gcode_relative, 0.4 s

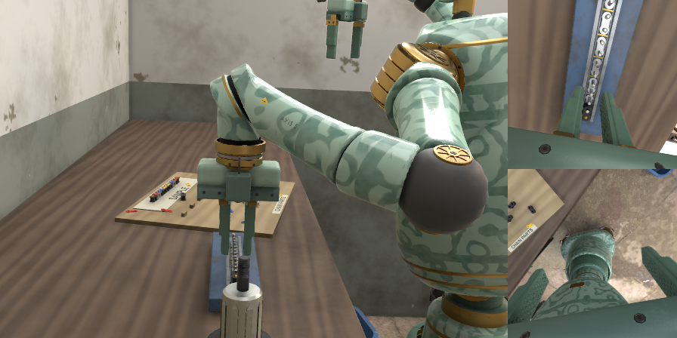R 394 -118 1172, 0 0 -100, 0 -100 0, 110. L 224 492 913, 0 0 -100, -80 -60 0, 20. Camera -229 1091 1205, 57 -79 -23, -81 -59 5

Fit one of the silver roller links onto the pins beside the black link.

T1 G91 G1 X0.0 Y0.1 Z0.0
T2 G91 G1 X57.0 Y-77.1 Z-0.3 A-0.3 B0.0 C-2.7 S20.2
